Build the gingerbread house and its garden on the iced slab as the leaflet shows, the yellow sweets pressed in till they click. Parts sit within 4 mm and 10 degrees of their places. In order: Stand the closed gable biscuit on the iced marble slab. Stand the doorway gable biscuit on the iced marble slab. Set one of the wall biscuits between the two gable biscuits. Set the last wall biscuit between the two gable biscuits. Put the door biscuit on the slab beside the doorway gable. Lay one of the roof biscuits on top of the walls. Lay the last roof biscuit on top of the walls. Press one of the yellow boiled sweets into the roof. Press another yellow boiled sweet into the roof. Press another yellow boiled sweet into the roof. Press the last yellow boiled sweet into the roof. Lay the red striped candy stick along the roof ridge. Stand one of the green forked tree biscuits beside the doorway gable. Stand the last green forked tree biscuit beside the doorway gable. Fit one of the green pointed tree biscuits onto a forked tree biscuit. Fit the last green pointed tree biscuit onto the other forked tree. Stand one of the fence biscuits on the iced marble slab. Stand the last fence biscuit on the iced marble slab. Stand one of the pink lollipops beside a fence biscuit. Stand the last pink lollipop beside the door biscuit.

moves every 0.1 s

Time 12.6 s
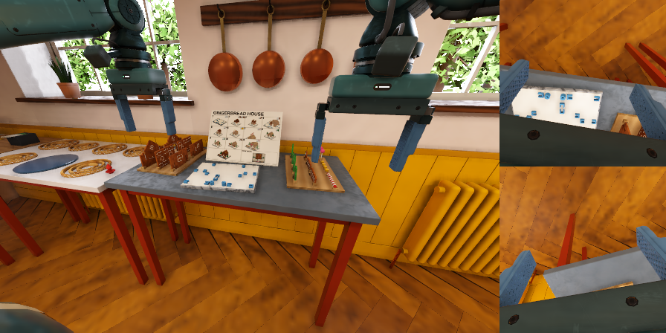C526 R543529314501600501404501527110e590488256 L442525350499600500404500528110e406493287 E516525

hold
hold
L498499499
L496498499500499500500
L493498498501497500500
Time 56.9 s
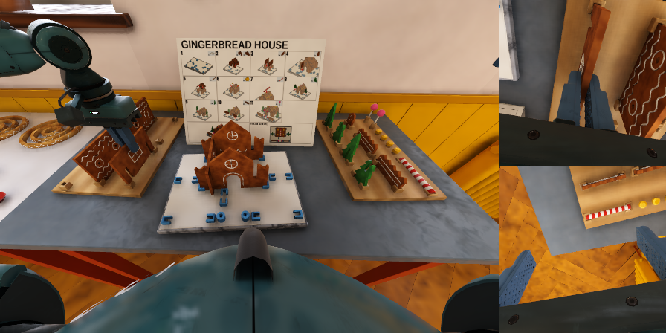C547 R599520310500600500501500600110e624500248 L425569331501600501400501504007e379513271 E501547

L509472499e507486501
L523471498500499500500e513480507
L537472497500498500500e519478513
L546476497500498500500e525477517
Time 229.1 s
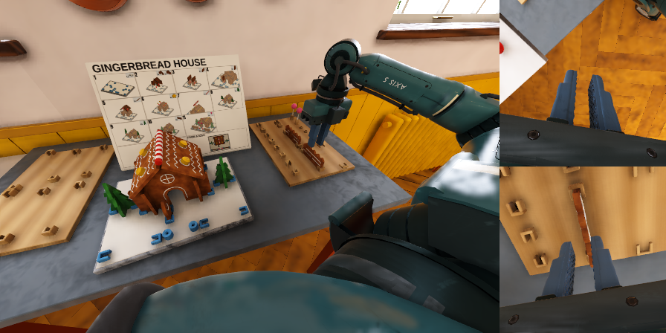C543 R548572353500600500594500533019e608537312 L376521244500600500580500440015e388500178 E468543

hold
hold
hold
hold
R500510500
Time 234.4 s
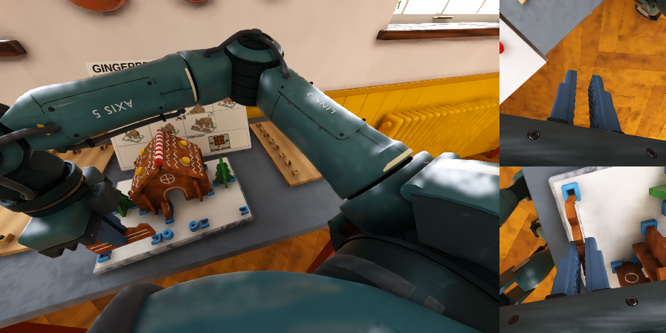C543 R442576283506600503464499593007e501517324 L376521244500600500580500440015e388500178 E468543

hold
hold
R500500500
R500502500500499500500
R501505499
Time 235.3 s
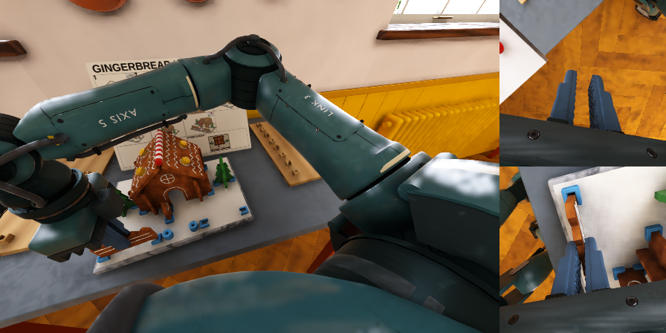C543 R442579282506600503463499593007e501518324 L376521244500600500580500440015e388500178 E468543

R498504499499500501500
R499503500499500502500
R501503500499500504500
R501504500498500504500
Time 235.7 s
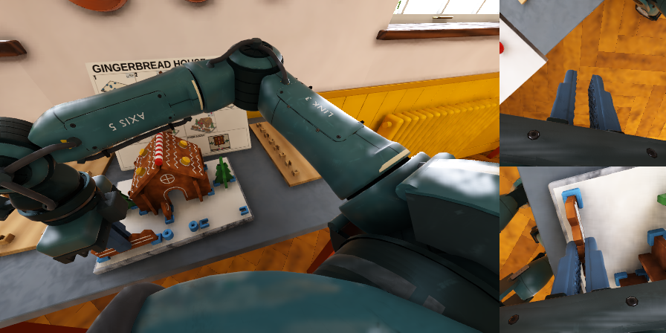C543 R442581282502600501464499593007e502519325 L376521244500600500580500440015e388500178 E468543

R501503501499500503500
R501502501499500502500
R500501500
R500501500
hold
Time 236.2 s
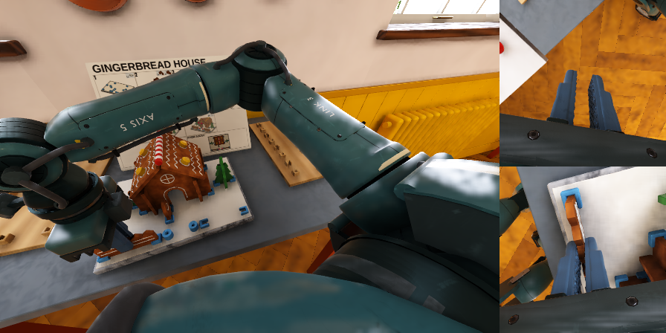C543 R442581282499600500464500593007e503520327 L376521244500600500580500440015e388500178 E468543

hold
R500501500500500500512
hold
hold
hold
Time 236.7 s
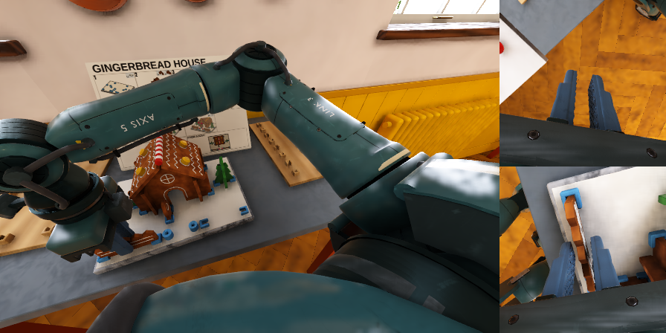C543 R442582282499600500464500593019e503520327 L376521244500600500580500440015e388500178 E468543

hold
hold
R500490500
R500478500
R501468501
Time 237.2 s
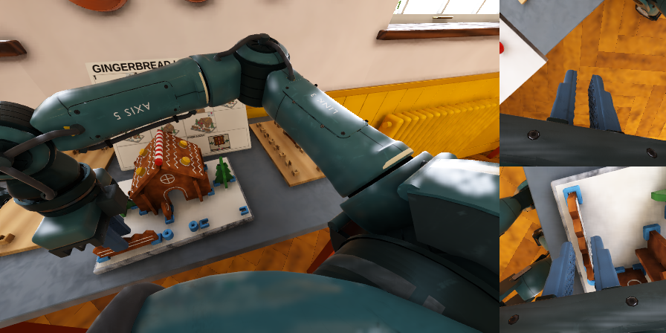C543 R442575282499600500464500593019e504518326 L376521244500600500580500440015e388500178 E468543

R502462502500501500500
R505456505500503500500
R510454510500505500500e516476499
R518458517500508500500
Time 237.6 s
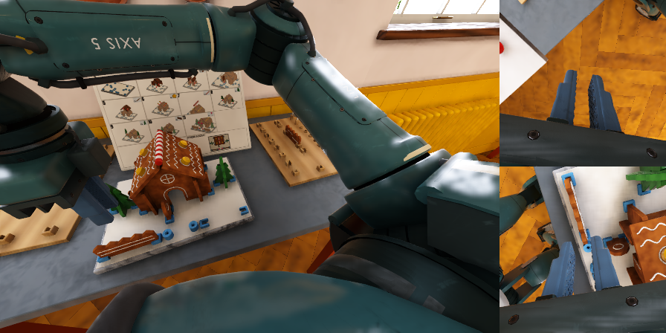C543 R446556286499600500469500595019e509509326 L376521244500600500580500440015e388500178 E468543

R524465523500511500500
R530476530500513500500
R534487534500515499500
R536497535500517499500
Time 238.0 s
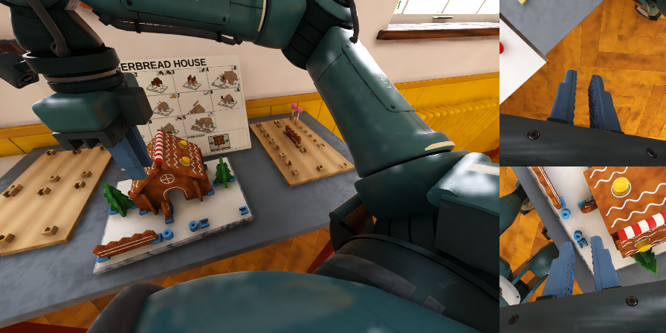C543 R459547299499600500490500600019e524505331 L376521244500600500580500440015e388500178 E468543

R536504536500517499500
R535508536500517499500
R535509536500517500500
R536509536500517500500e544509505
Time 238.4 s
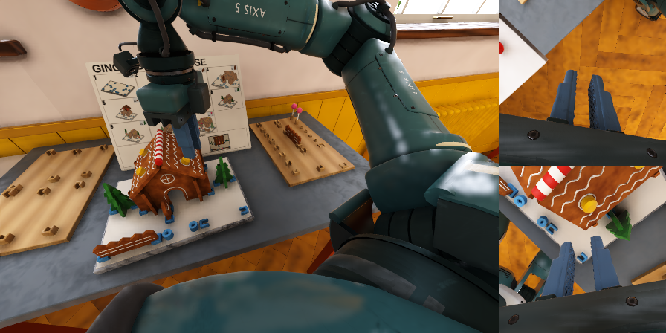C543 R475550316498600500517500599019e544509336 L376521244500600500580500440015e388500178 E468543

R536510536500517499500e542510502
R535509535501517499500e540512500
R535509535500516499500e538512498
R535509536500516500500
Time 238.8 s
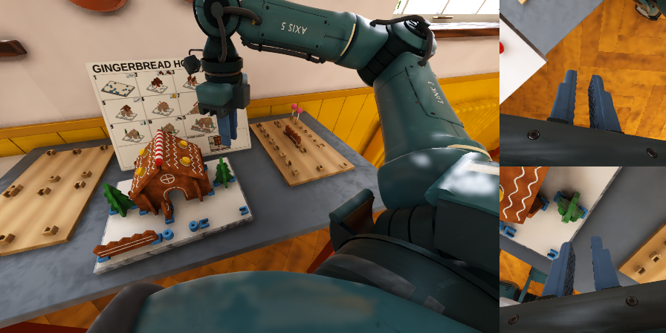C543 R490554332499600500541500591019e562514337 L376521244500600500580500440015e388500178 E468543

R535510536500517500500
R536510536500517499500
R536509536501517499500
R535509535501517500500
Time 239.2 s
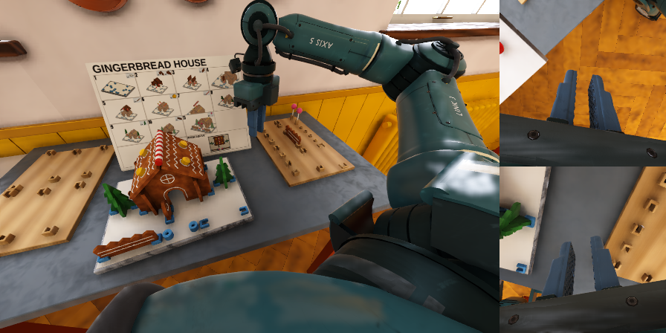C543 R506559348499600501564500577019e577521334 L375521244500600500580500440015e387500178 E468543

R535509535500516500500
R535509536500516499500
R535510536500517499500e516506492
R535510535501517500500
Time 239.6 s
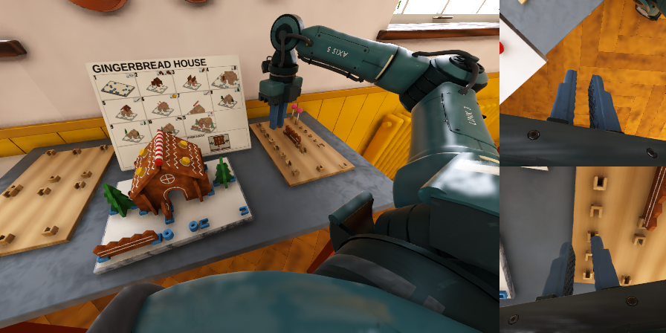C543 R521563364499600500581501558019e586525330 L375521244500600500580500440015e388500178 E468543

R536509535501517500500
R535511535500516500500
R533513533500515499500
R524517525501512499500
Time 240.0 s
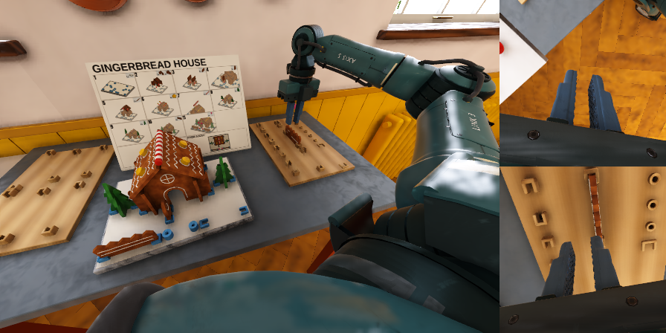C543 R535568379499600500593501537019e589528328 L376521244500600500580500440015e388500178 E468543

R514520515501507500500
R506513507501503500500
R502504502
R500500500
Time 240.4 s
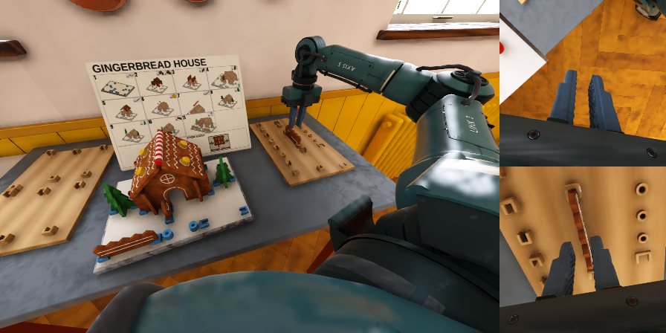C543 R538572382499600501594500533019e590530328 L376521244500600500580500440015e388500178 E468543

R499500500500500500500
hold
R499501500
R500509500
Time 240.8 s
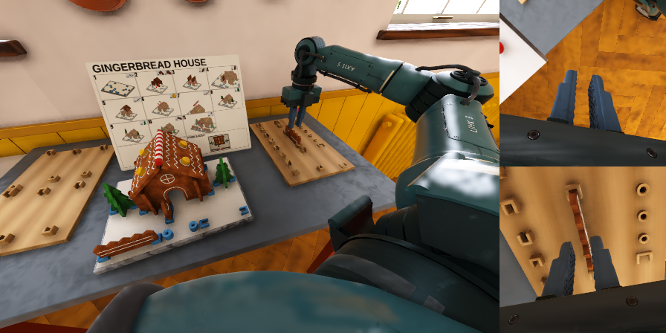C543 R538573382499600501594501533019e590530328 L376521244500600500580500440015e388500178 E468543

R499518501
R499522501499500500500
R500520500
R500512499
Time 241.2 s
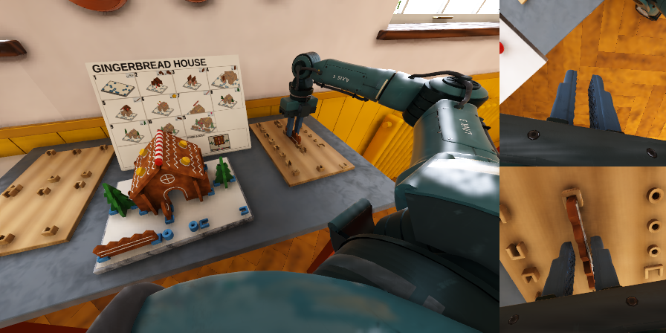C543 R537582382499600500594501533019e590532328 L376521244500600500580500440015e388500178 E468543

hold
hold
hold
R501500500500500500489
hold
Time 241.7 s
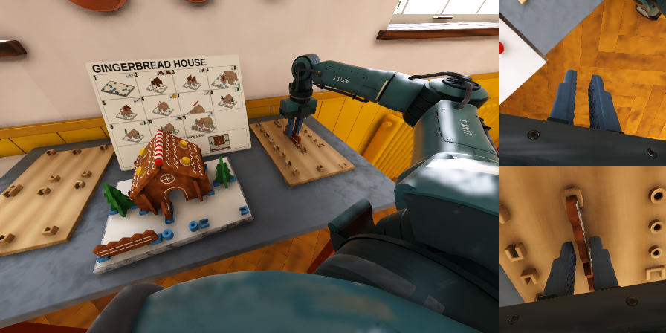C543 R537582382499600500594501533013e591533328 L376521244500600500580500440015e388500178 E468543

hold
hold
hold
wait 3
R499495500
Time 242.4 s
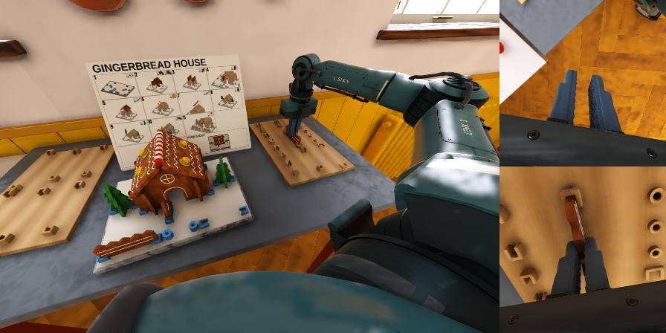C543 R538582382499600500594501533007e591533328 L376521244500600500580500440015e388500178 E468543

R499486500
R497479497500498500500e499490499
R494474492500495500500e499489499
R489476484500491500500
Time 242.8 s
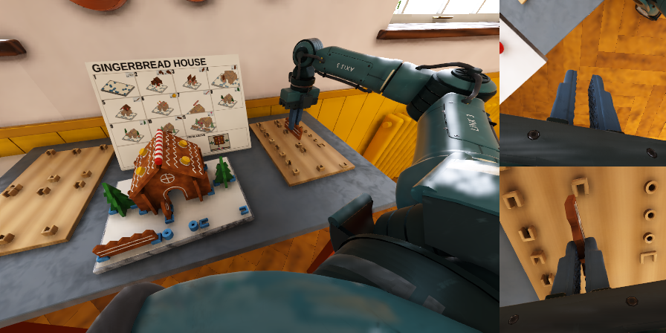C543 R536572380499600501592500538007e590529328 L376521244500600500580500440015e388500178 E468543

R484483475500486501500
R481490469500483501500
R479493468501482501500
R479494468500482501500
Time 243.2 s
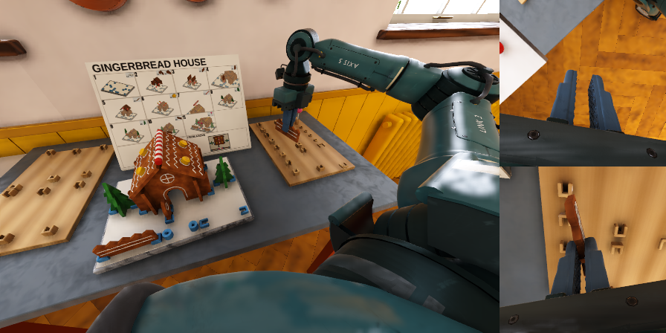C543 R527568366498600502579501561007e592529327 L376521244500600500580500440015e388500178 E468543

R479495468500482501500
R479495469500482501500
R479495469500482501500
R479495468500482501500
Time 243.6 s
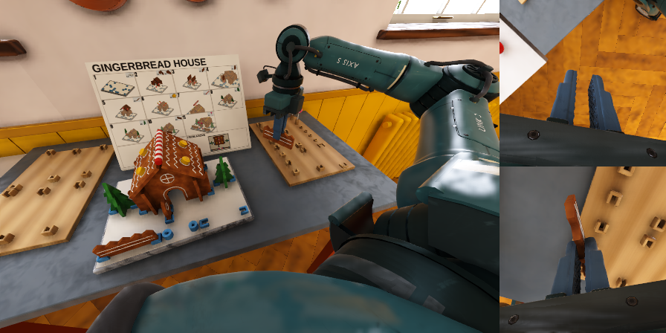C543 R519566352497600502560501580007e591528328 L376521244500600500580500440015e388500178 E468543

R479495468500482501500
R479495469500482501500e490492505
R478495469500482501500e487490506
R478495469500482501500e485491507
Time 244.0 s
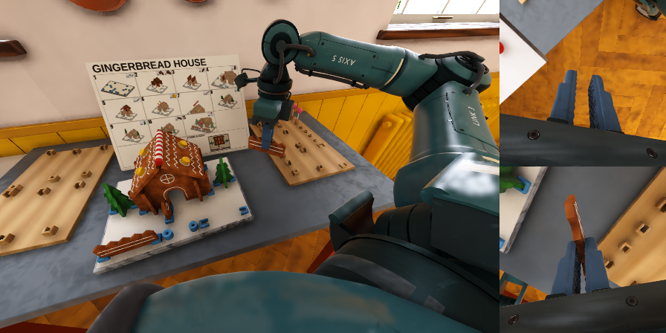C543 R509564337496600501535500594007e586525330 L376521244500600500580500440015e388500178 E468543

R478494470500482501500e484490507
R477494471500482501500
R477495471500482500500
R478496470499482500500
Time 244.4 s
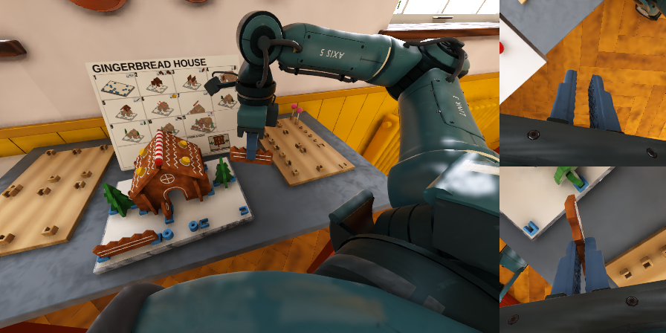C543 R500561324495600501508500600007e577520333 L376521244500600500580500440015e388500178 E468543

R479495468499482501500
R480497466500482502500
R481500465500482501500
R482509466500483501500e472493505
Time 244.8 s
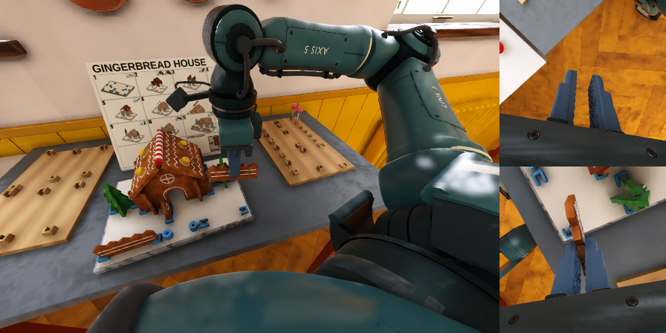C543 R491561309494600499480500598007e566516336 L376521244500600500580500440015e388500178 E468543

R482523469500484501500e472498506
R486532477500487501500
R492536488500492501500
R497528495
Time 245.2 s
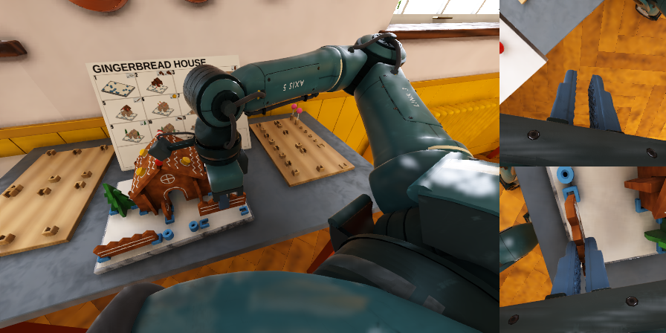C543 R486575300494600498464499593007e555519339 L376521244500600500580500440015e388500178 E468543

R499513498
R500502500500500500500
hold
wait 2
R500500500
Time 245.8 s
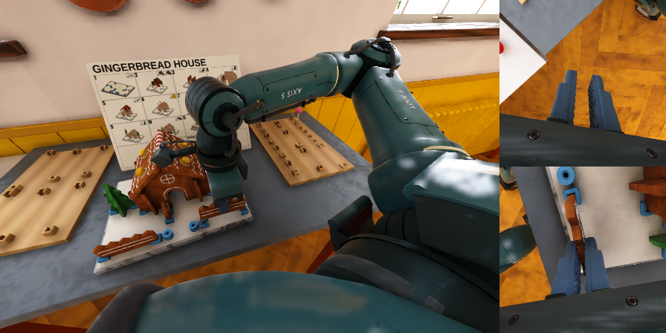C543 R486577300493600498464499593007e555520340 L376521244500600500580500440015e388500178 E468543

R499502500
R499505499
R500506499
R500505499
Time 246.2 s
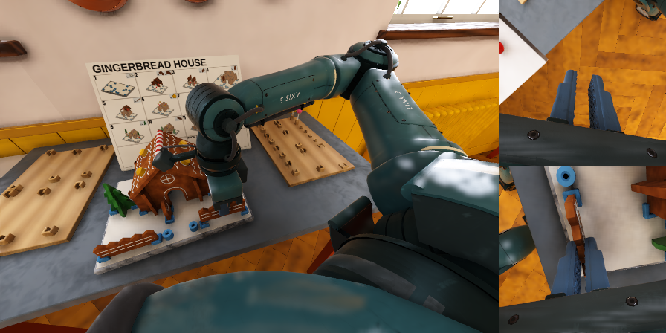C543 R486579300494600498464499593007e554521340 L376521244500600500580500440015e388500178 E468543

R501504500
R502504501
R502504501500500499500
R500504500501500498500
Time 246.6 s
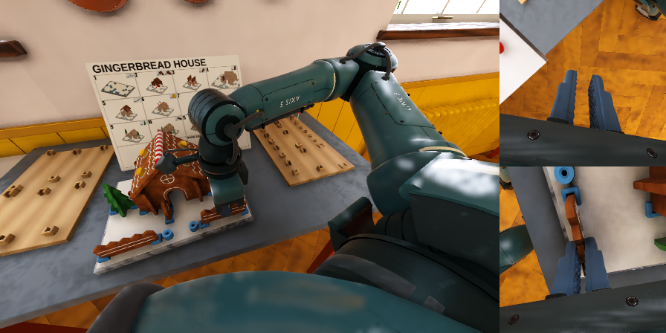C543 R486580300494600499464499593007e554522340 L376521244500600500580500440015e387500178 E468543

R499504500501500496500
R499504500501500496500
R499503500501500497500
hold
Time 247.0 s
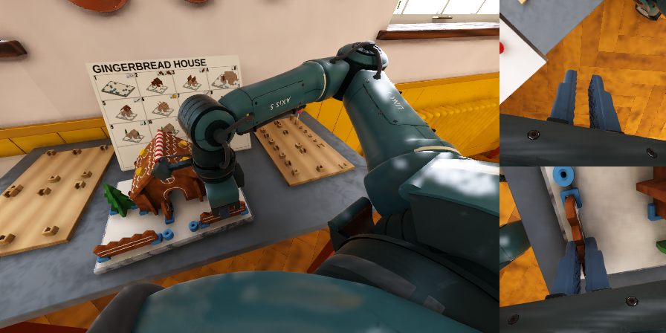C543 R486582300500600500464500593007e550522340 L376521244500600500580500440015e388500178 E468543

R500501500
hold
hold
R500501500500500500512
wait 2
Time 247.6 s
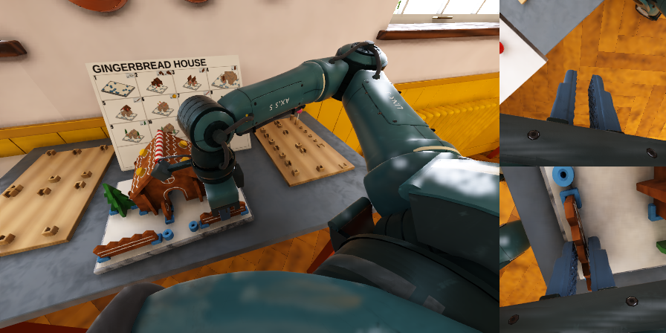C543 R486582300500600500464500593019e550522340 L376521244500600500580500440015e388500178 E468543

hold
hold
hold
R500489500
R500478500500500500513
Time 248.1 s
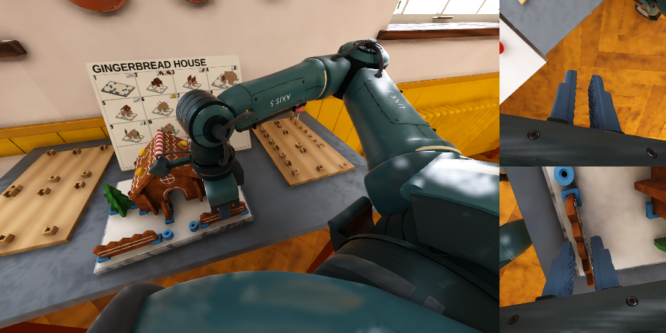C543 R486579300500600500464500593019e550521340 L376521244500600500580500440015e388500178 E468543

R501469503500501500500e507483495
R504466509501503500500
R511471524501509501500
R517481538501514502500
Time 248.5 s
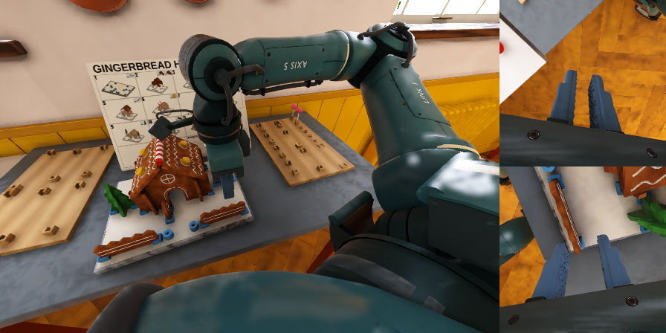C543 R489566308498600501473498596032e557515338 L376521244500600500580500440015e388500178 E468543

R520491546501517503500
R520497548501517503500
R523500547502517503500
R526500545502518502500
